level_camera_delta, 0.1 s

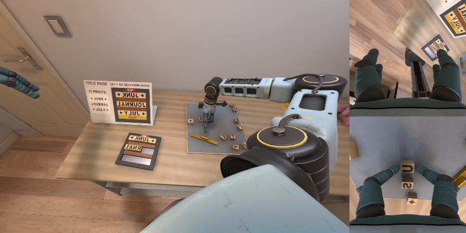R 174 566 458, 0 100 0, 4 0 -100, 32, tips 19 -24 131, 19 24 131, -19 94 114, -19 -94 114. L -438 219 235, 0 100 0, 81 0 59, 112, tips 19 66 131, 19 -66 131, -19 -66 131, -19 66 131. Base. Head -36 50. Camera 601, 0 77 64, 100 0 0

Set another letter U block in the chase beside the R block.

R500500500500500500496t500503500i500497500m500500500r500500500 L500500500500500500500 B500500500
